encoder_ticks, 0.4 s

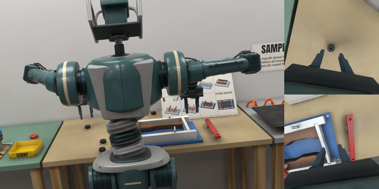R joints 99 84 -110 135 -97 82 51, 302 -316 1016, 0 0 -100, -1 -100 0, 40. L joints 94 42 -112 88 -85 71 59, 509 240 973, -1 0 -100, 26 -97 0, 47. Torso joints 492. Base. Camera -1257 -45 1550, 96 -2 -26, -4 -99 -9
3178,3007,798,3585,946,2977,2633,40,3123,2529,769,3044,1078,2855,2718,47,492,0,0,2048

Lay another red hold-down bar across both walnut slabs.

3166,3146,768,3481,924,2950,2402,40,3126,2529,770,3046,1080,2858,2718,47,490,0,0,2048
